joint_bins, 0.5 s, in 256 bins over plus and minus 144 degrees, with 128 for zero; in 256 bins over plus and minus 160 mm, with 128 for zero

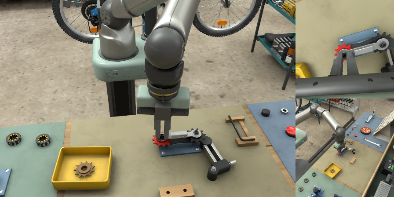R joints -44 56 -70 78 52 80 -13, 635 76 932, 0 0 -100, 20 98 0, 8. Torso joints 440. Base. Camera 1128 -21 1426, -78 10 -62, 13 99 -1

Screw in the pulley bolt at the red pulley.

126 133 120 128 135 133 182 0 128 128 128 128
